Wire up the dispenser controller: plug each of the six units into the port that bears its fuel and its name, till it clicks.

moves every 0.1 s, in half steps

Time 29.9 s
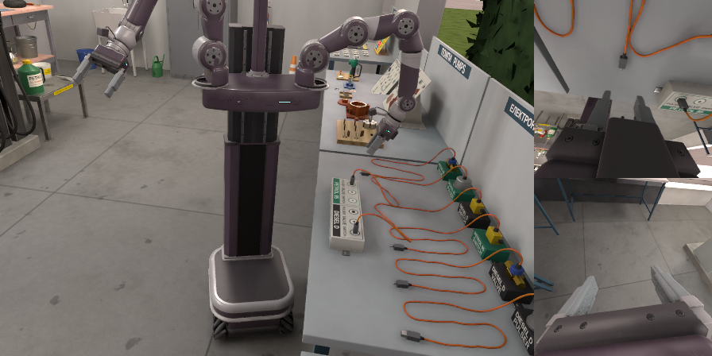C529 R371588537464564432407472523094e430497592 L606660609456589507482499402044e614538606

L512564518507502515500
L504550507504500509500
L498534502
L498518500
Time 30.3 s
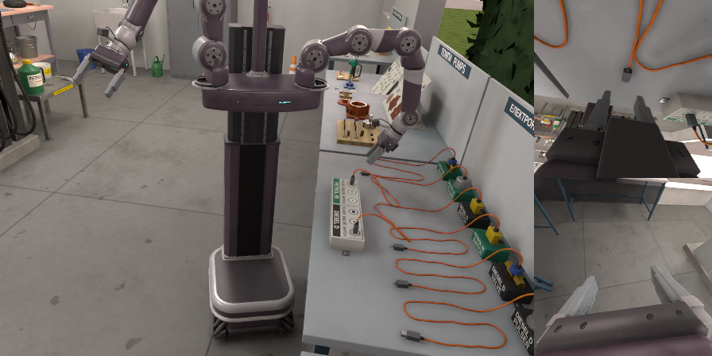C529 R371588536464564432407472523094e430497592 L607670611450586509482500402044e619552607

hold
L500500500
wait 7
L498498498
hold
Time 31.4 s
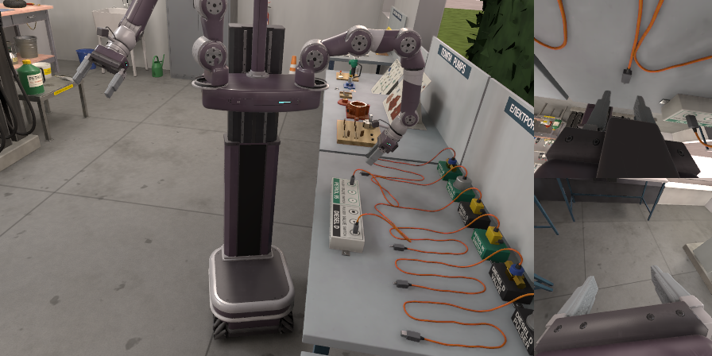C529 R371588536464564432407472523094e430497592 L607670610451587509482500402044e619552607

hold
L495516497500502500483
L495536495
L497548497
